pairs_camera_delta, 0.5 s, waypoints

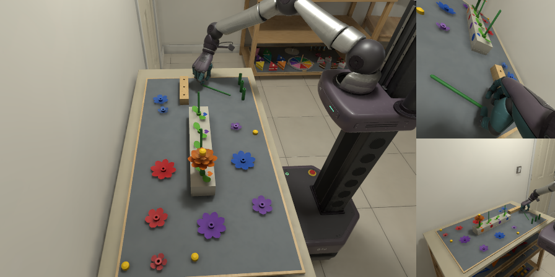R -17 -269 1355, -2 70 72, -52 61 -60, 9, tips 17 30 107, 18 64 108, 6 43 74, -10 40 66, -21 39 60. Base. Camera 819, 2 -70 -72

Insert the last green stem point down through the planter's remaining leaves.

position x=+0 y=+21 z=+21 rotation rx=-0.1 ry=-1.1 rz=-0.8 grip=+1 thumb thumb_x=+0 thumb_y=+0 thumb_z=+0 index index_x=+0 index_y=+0 index_z=+0 middle middle_x=+0 middle_y=+0 middle_z=+0 ring ring_x=+0 ring_y=+0 ring_z=+0 little little_x=+0 little_y=+0 little_z=+0 | base forward=+0 left=+0 turn_left=+0.0
